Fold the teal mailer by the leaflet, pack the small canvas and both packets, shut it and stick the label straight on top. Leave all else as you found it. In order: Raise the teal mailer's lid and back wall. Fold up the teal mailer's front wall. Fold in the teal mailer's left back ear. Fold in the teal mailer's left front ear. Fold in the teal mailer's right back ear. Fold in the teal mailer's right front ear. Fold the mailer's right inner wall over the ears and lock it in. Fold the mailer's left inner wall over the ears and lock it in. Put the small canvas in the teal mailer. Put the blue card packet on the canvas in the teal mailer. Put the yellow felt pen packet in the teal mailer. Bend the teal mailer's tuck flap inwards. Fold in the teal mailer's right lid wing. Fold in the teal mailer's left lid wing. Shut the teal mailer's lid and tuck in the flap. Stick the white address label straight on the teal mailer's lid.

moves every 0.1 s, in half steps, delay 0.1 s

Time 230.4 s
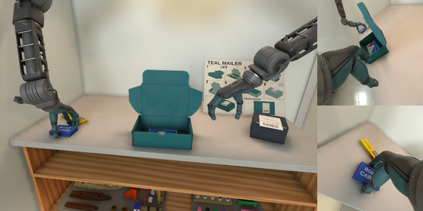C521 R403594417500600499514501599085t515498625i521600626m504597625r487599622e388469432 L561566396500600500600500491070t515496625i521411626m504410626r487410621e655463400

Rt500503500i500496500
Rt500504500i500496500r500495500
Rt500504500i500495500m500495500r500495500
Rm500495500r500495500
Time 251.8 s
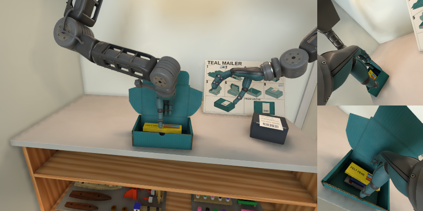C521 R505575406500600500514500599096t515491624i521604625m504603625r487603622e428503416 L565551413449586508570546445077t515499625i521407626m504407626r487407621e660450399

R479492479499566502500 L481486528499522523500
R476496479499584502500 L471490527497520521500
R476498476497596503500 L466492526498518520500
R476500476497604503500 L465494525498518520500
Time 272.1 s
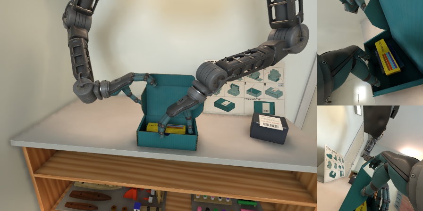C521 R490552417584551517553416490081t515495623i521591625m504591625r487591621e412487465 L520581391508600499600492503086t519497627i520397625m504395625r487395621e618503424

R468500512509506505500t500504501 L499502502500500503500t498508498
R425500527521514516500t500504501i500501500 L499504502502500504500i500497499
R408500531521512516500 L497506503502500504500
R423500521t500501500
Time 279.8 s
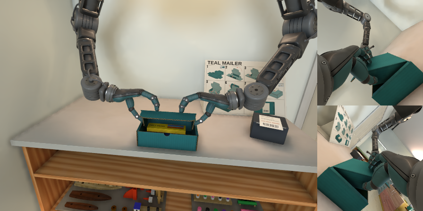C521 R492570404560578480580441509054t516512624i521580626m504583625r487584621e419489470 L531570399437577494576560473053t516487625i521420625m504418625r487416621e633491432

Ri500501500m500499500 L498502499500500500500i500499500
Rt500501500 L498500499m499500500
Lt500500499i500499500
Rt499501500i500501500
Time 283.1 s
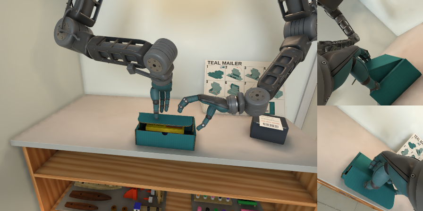C521 R501565397499600496512504599044t516520624i521578625m504580625r487583621e427503418 L531570400435576502571561465081t517506623i521409625m504409625r488412622e633492428

Rt499484500 L495480554488500471500t498491501
Rt499490500 L490490560487498470500e533468489
Rt499494500 L489498555487498472500e523480483
L489502546489498477500
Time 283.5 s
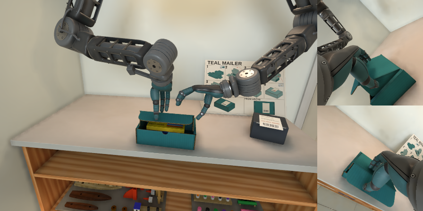C521 R501565397499600497512504599058t515509624i521582626m504582625r487583621e427503417 L531567409450587495581544462074t515498624i521409625m504409625r488410622e641485428

Rt500499500 L490502545489500477500
Rt500500501 L485504548489500477500e484504545
Rt500502501 L479510551487498475500
L478518555485498471500
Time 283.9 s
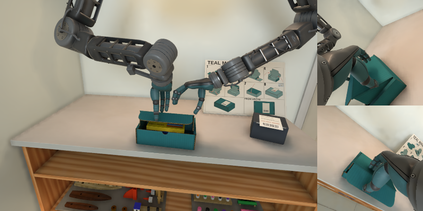C521 R501565397499600497512504599061t515506624i521582626m504582625r487583621e427503417 L529567419466593487587527459073t515498624i521409625m504409625r488410622e641484431

Rt500503500 L474528554487498470500
L465540546487498472500
R500502500t500504500 L454554534489498477500
L448564529489498479500
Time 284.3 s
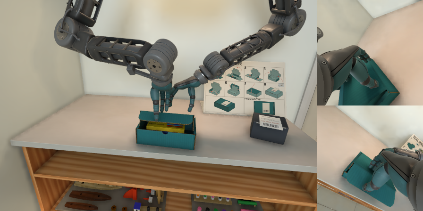C521 R501565397499600496512504599059t515508625i521582626m504582625r487583621e428503417 L524573429484596478591506459073t515498624i521409625m504409625r488410622e627486453

Rt500503499 L450562520492500482500
Rt500501500 L457554516493500486500
Rt500505500i500497500m500499500 L472550510497500492500t506493501
Rt500502500i500501500m500501500 L486538504t512488502
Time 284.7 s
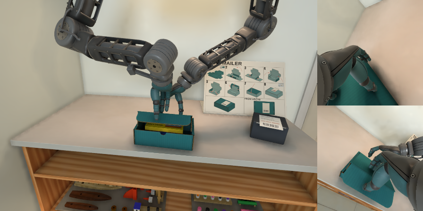C521 R501565397499600496512504599058t515509624i521582626m504582625r487583621e428503417 L514583434498596471591489461083t505507622i521409625m504409625r488410622e607489464

Rt500502500i500501500 Lt506493501
Rm500501500 L503500497503502503500t501499500
Lt499501500
hold
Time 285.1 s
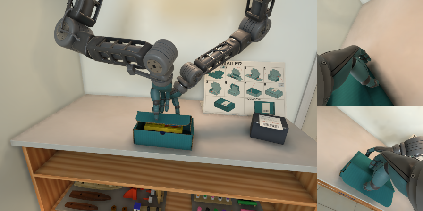C521 R501565397499600496512504599056t515512625i521582626m504583625r487583621e428503418 L513588434499596471591489460071t516496624i521409625m504409625r488410622e604491463

hold
R500500503501502498500m500499500r500499500 L500498497500502500500
R500500506504504498500 L498498490500504500500
R499500507507506498500 L496500489500506500500
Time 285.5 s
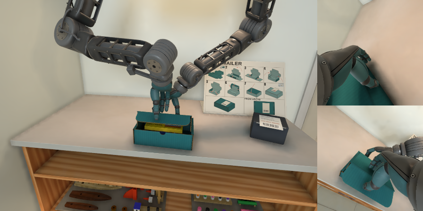C521 R501565397499600497512503599056t515511625i521582626m504583625r487583621e427503418 L512588434499596471591489460072t515497624i521409625m504409625r488410622e605492463

R499502507510506498500r500498500 L498500490500506500500
R499506507522504493500t500507500i500497500m500498500 L500500494
R499510504535502488500t501515498i500493499m500496499r500495500 Lr499499500
R500512503543502484500t502526496i500487498m500494499e514502472 L500500497
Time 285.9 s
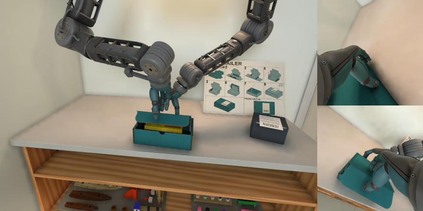C521 R501565398501600502516498599058t515509625i521582626m504582625r487582621e428503418 L512588432498596471589489457072t516497624i521409625m504409625r488410622e605493460

R500514506547502483500t502529495i500486498m500493499r500495500e509496457 Lt497500500
R499512507544502480500t502532492i499486497m500491498r500495500e507492456 Lt497501500
R499510510538504481500t502527493i499490498m500491499r500494500e506494468
R499510510533504484500t501518495r500493500e510498482 Lt495502500
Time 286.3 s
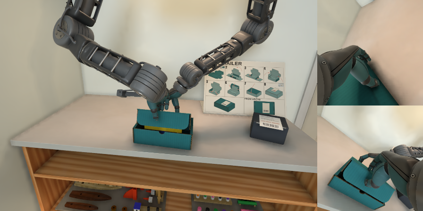C521 R501567399512594531516467593033t516524623i521569624m504575624r487577621e429503411 L512588433498596472589489456072t517496625i521409625m504409625r489408622e605493460

R501512511529504485500t501510498i500493499r500494500e513500485 Lr498500500
R502512510523506486500t501503500i501496501m500500501e510498485 Lt494502499
R501514508519506487500t500497501i501502501m500503501e511500488 Lt494503499r497501500
R499516507516504490500i500504502e514502491
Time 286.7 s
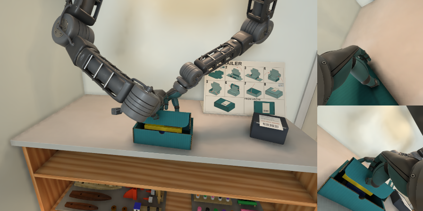C521 R501568401525582552514444582022t516529623i521565623m504568624r487569621e431502407 L512588433498596472589489456071t517496625i521409625m504409625r488408621e605493460

R500518506515504492500t500501500e516502488 L499500492499500502500t493503499
R500518500512502495500e517500483
R501520496508500497500e520500480 L498500490
R501524493506498500500t501500500i500501500m500501501r500501500 Lt493503499
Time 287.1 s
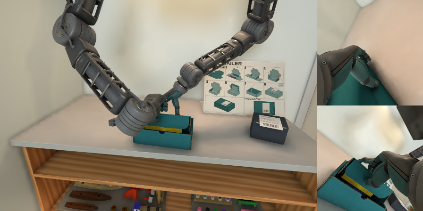C521 R501570401531574559513435575029t515526623i521569625m504571624r487568621e434502404 L512588433498596472589489456072t516497624i521409625m504409625r487409621e606493460

R499524492503496503500t500497501i500502500r500503500 Lt493502500
R500516494500496503500t500495501i500503500m500502501r500505500
Rt500495501
hold
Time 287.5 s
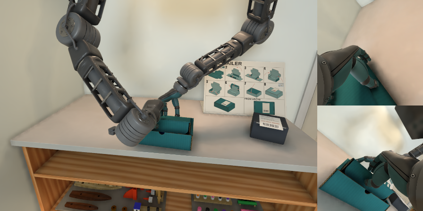C521 R500574399530573561512433574033t515523624i521571625m504572625r487571621e439502400 L512588433498596472589489456073t515498625i521409625m504409625r487410622e606493460

Rt500498501 Lt497501499i500501500r500499500
Lt500496500i500503500m500502500r501499500
Rt500501500 Lt500491500i500506500m500503500
Lt500490500
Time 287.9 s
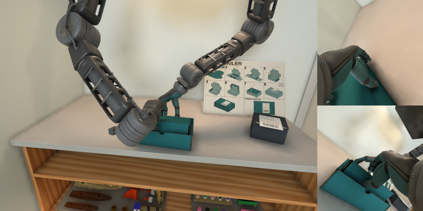C521 R500574399529573561512434574039t515518625i521572625m504573625r487573621e439502400 L512588433498596472589489456073t515497624i521410625m504409625r487410622e606493460

Rt500504500 Lt499494500i500501500
Lt498500500i500498500m500499500
R502502504t501501500i500504500m500503500r500503500 Lt498504500i500497500
R502500501489496509500t501500500m500504500r500504500 Lt498505500i500497500
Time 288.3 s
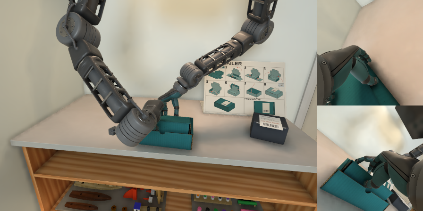C521 R500574399529573561512434574039t514518625i521572625m504573625r487573621e439502400 L512588432498596472589489456062t517489625i521413625m505411625r488408621e606493460

R503500497474492520500t501499500 Lt498505500
R501498493462490528500 Lt498505500m500499500
R502498491457490531500
R501496493456494525500 L502486504i500499500
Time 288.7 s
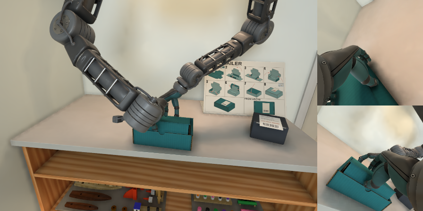C521 R500574397514587546516452586044t515517625i521576625m504577625r487577621e435501400 L512588432497596471589489456068t516494625i521411625m504410625r488409622e605493460

R501498496457496516500 L505466512e509478524
R500500500460498510500 L515448519t500502499i500499500e519468533
R499502502462500507500 L522436517t500501500i500501500m500501500r500501500
R499504502465502507500 L533440505504492498500i500501500
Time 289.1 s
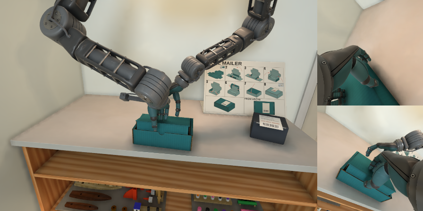C521 R500574396503598518518482597044t515517625i521576625m504577625r487577621e428498401 L514580434497596472589489456070t515496624i521410625m504410625r487409622e607490463

R499506502466500505500 L542450492510478495500
R500510500469500505500 L554464475518460492500r500501500
R500512500475500504500 L560470465525446487500e509464529
R500514500482500503500 L562476456527440484500e513480509
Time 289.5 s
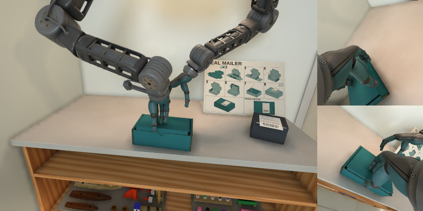C521 R500576395499600495519505598044t515517625i521576625m504577625r487577621e423497403 L524570432506598481596489474070t515496625i521411625m504411625r488410621e613482469

R500516500487500502500 L562478451527438481500e521494492
R500514500493500502500 L563484441521442476500e507504492
R500514500496500502500i500501501 L562490427517448472500e478510504
L560498417512452471500e452520509
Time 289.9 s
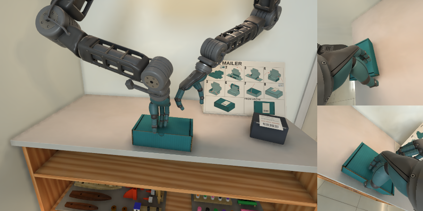C521 R500578395497599487518513597044t515517625i521576625m504577625r487577621e422497404 L538566422524597504596476513070t515496625i521411625m504411625r488410622e616479470

Rm501500500 L561502410509456468500
R498508499i501502500 L557506414508462470500
Ri501503500m500501500 L546504426507468474500e472546465
L530504454503480481500e496534465
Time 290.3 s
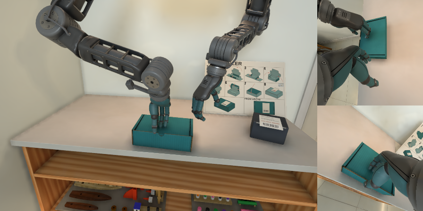C521 R500578395497599487518513597043t515517625i521575625m505576625r487577621e423497404 L550566405539590521581455538070t515496625i521411625m504411625r488410622e606485469

L513500479e504516480
Ri500503501 L501500498500498497500e502504494
L499500502500500500500e501500498
hold
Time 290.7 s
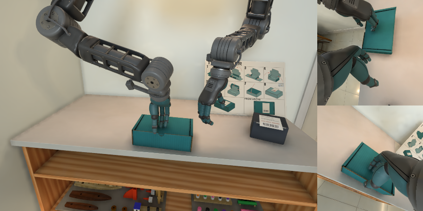C521 R500578395497599487519513597044t515517625i521576625m504576625r487577621e423497404 L553566401543587524576450543070t515496625i521411625m504411625r488410622e606490464

hold
Ri500504501
Lt500501500i500498500m500499500
Lt500505500i501494501m500496501r500511498
Lt500511500i502491501m501490501r501533487
Lt500514499i503487499m501486500r502547464
Ri501505501 Lt500511498i502492499m502487499r502537452
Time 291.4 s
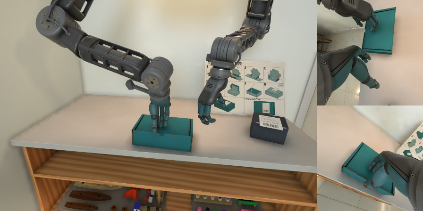C521 R500578395497599488518513597044t515517625i521576625m504577625r487577621e423497404 L553566401543587524576450542085t515504625i522403626m505404626r488433614e606490464

Li501493498m501492499r502517462
Li500497499
Lr501501493
Ri500505500 Lt500496501i500503501m500503500r500499496
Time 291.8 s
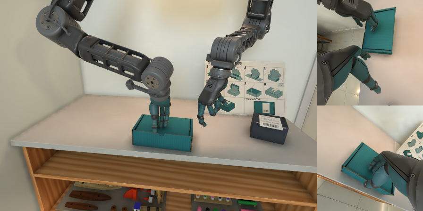C521 R500578395497599487519513597044t515517625i521576626m504577625r487577621e423497404 L553566401543587524576450542096t515512623i524395625m506394625r490460570e606490464

R497500500 L515500486505492494500t500484501i500513501m500512500
R498488499i500506500 L535500467515484486500m500512500e487530467
R498476499 L555500447524474479500t500488500i500509499m500512500e493548435
R500470500t500503500i500499500m500498500r500498500 L570500436529468473500t500489500i500508499m500512500e488554420
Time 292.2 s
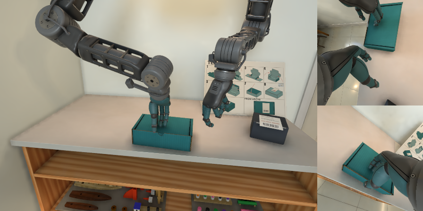C521 R500577395497599487518513597047t515517625i521581626m504577625r487577621e422497404 L558566397546582533569443544076t515497624i523408626m506405625r490460567e604492462

R498472509500506500500t500504500i500495500m500495500r500496500 L580504437532466470500t500486500i500511500m500512500e497550409
R494478519501514498500 L583510445532466470500t500486500i500512500m500512500e503542409
R489484528503530497500i500495500 L602524459531466468500t500489500i500512500m500512500
R487486533505544497500i500498500m499500500 L622542479532466470500t500491500i500512500m500512500
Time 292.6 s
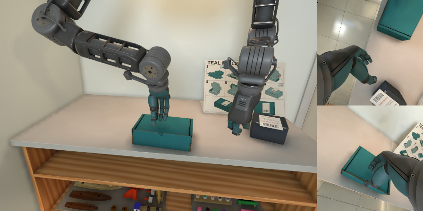C521 R499571397497599487525513596039t515521625i521577626m504573625r487573621e419496406 L575567386550561562543421543048t515483624i523420625m506419625r490459566e604502444

R484488542507558495500t500505499i500497500m500499500 L629552499531468471500t500498500i500502500m500502500r500500499
R486492543507570495500t500500499i500497500m501500500 L622554506527470473500t500502500i500501500m500501500
R482494545508578494500m501500500 L581538508516480482500t500497499i500503499m500503499
R480494547508582494500 L536518505507492492500t501484496i499511498m500510497r500500498
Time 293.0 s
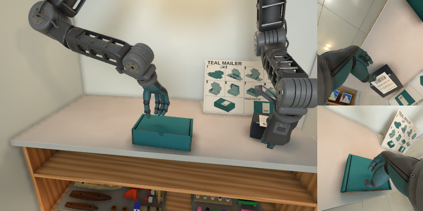C521 R496569405495600494565508576035t515523624i521573626m504572625r487573621e409492418 L600576386543536583517407532039t515479625i524426625m506426625r490459566e607505434

R479496548509584492500m499500500 Lt500497500i500504500m500504500r500500501
R480498547509584492500 Lt500491498i500504499m500504499r500500499
R481498542508578494500 Lt499506502i501497501m500498502r500500501
R484498539507572495500
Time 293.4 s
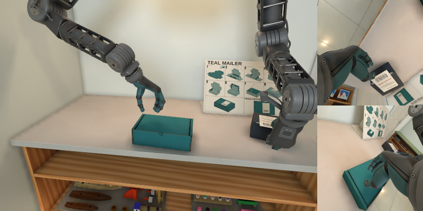C521 R492568415499600502596501526036t515521624i521573626m504572625r487573621e398483436 L602577386542535584515406531022t515470623i523433624m506433624r490459565e607505432

R487498533507562495500
R489496528505550497500
R493498517503532497500
R498500509501514498500 Lt500501500
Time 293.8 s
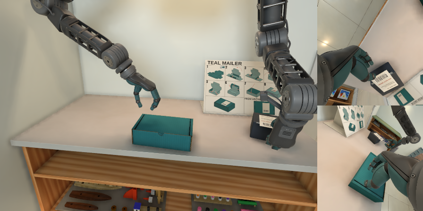C521 R489567422503600507599498485036t515521624i521573626m504572625r487573621e394474450 L602577386542535584516406531029t515475624i524431625m506431625r490459566e607505433

hold
hold
hold
L505504515
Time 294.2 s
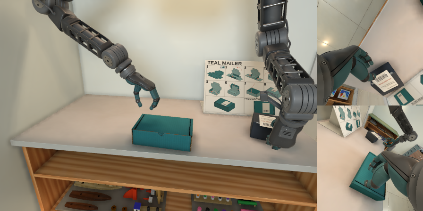C521 R489567423504600507598498482036t515521624i521573626m504572625r487573621e393473452 L602577386542535584516406531029t515475624i524431625m506431625r490459566e607505433

L513508530
L518510540
R500500500 L517510539500498500500
L515506534
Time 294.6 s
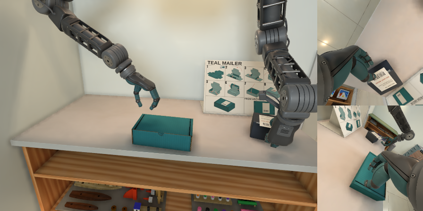C521 R489567423504600507598498483036t515521624i521573626m504572625r487573621e394473452 L604578392542535584516406531030t515476624i524431625m506431625r490459566e609504437

L513502530
L513500525
L510500516
hold
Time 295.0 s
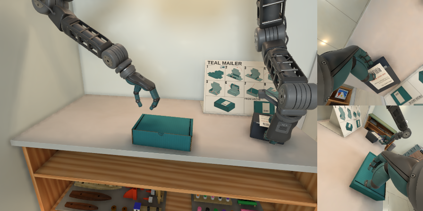C521 R489567423504600507598498483036t515521624i521573626m504572625r487573621e394473452 L607579398542535584515406531030t515476624i524431625m506431625r490459566e611501442

L502500501
Lt500495500i500505500m500505500
hold
Lt500495500i500505500m500505500
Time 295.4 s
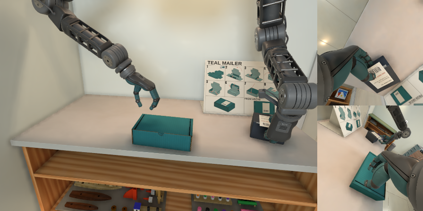C521 R489567423504600507598498483036t515521624i521573626m504572625r487573621e393473452 L608579399542535584515406531025t515474624i524433625m506433626r490459566e611501443

Lt500495500i500505500m500505500
Lt500496500i500505500m500505500
Lt500496500i500505500m500506500
Lt500496500i500505500m500506500
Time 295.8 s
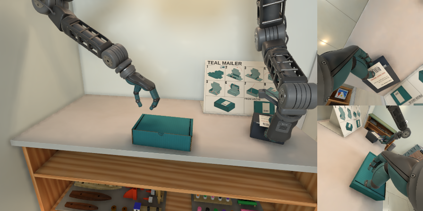C521 R489567423504600507598498483036t515521624i521573626m504572625r487573621e393473452 L608579399542535584515406531013t515468624i524439625m506440626r490459566e611501443

Lt500495500i500505500m500506500
Lt500495500i500505500m500506500
Lt500495500i500506500m500506500
Lt500495500i500505500
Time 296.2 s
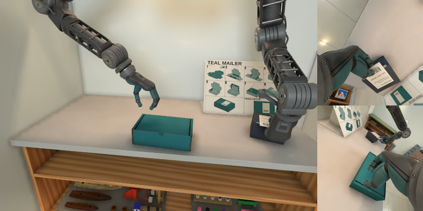C521 R489567423504600507598498483036t515521624i521573626m504572625r487573621e394473452 L608579399542535584515406531001t515462625i524445626m506447626r490459566e611501443

Lt500498500i500503500m500501500
Lt501493497i499502498m500504497
Lt501487495i498505497m499507496r500500497
Lt502483493i498507497m499509495
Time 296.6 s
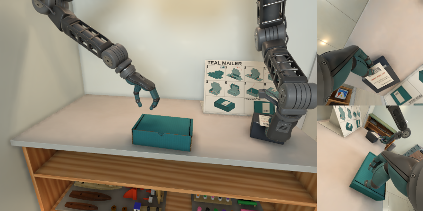C521 R489567423504600507598498483036t515521624i521573626m504572625r487573621e394473452 L608579399542535584515406531000t515461624i524448625m506449626r490459566e611501443

Lr500500497
Lr500500497
hold
Lr500500497
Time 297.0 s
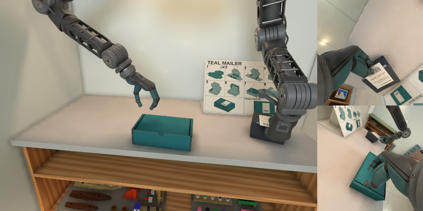C521 R489567423504600507598498483036t515521624i521573626m504572625r487573621e394473452 L608579399542535584515406531000t515460624i524449625m506449625r490459562e611501443

hold
Lr500499497
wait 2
L500490500r500499498
L503480500
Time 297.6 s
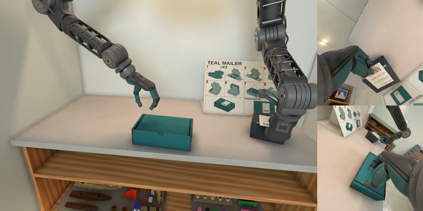C521 R489567423504600507598498483036t515521624i521573626m504572625r487573621e394473452 L608579399542535584515406531000t515460624i524449625m506449625r490458558e611501443

L501470498
L497464497
L488456495
L479448497
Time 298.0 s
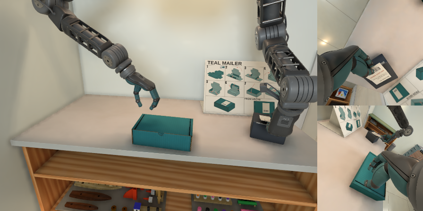C521 R489567423504600507598498483036t515521624i521573626m504572625r487573621e393473452 L608573399542535584515406531000t515460624i524449625m506449625r490458556e612499444

L464444495
L450446493500496500500
L433460492e503506481
L422474495503494500500e549498450
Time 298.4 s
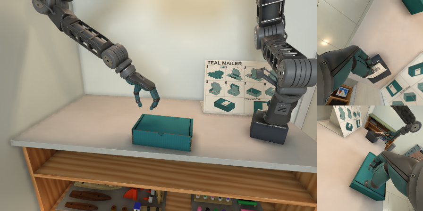C521 R489567423504600507598498483036t515521624i521573626m504572625r487573621e394473452 L601562398541535584515406532000t515460624i524449625m506449625r490458556e611499446

L408486499503492500500e560498425
L385496500501488498500e530510420
L364504500500486500500e489526424
L357508499500486500500e461532429
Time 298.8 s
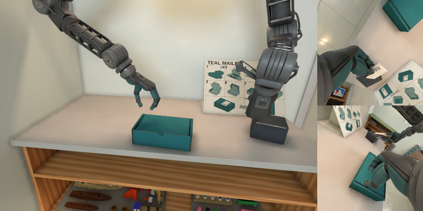C521 R489567423504600507598497483036t515521624i521573626m504572625r487573621e394473452 L581559397537535586513406532000t515460624i524449625m506449625r490458556e619500433

L361510498502486501500e454530425
L364514497502488501500e452524418
L367516497500488500500e451520414
L367520497499488502500e442516414
